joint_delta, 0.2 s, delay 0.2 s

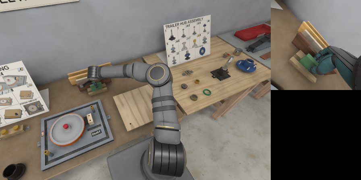R joints 31 66 70 90 -101 53 68, 605 127 862, 0 0 -100, 100 0 0, 19, tips 13 23 104, 18 55 105, 3 54 105. Torso joints 516. Base. Camera 9 127 1483, 57 -26 -78, -41 -91 0

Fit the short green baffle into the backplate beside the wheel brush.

R500500500500500500500487t500507500i500494500m500492500
